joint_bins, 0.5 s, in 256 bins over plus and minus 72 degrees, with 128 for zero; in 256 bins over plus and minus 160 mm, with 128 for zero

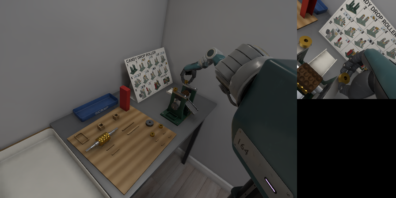R joints -53 23 93 79 79 -73 -47, -69 -688 201, -1 0 -100, 80 -61 -1, 17, tips 16 31 124, 24 63 125, 6 63 125, -10 40 58, -21 40 53. Torso joints 845. Base. Camera 351 145 703, -18 -78 -60, -98 14 11

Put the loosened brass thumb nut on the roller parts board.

123 148 130 96 144 95 68 6 128 128 128 128 127 128 128 128 128 128 130 127 128 129 127 129 128 128 128
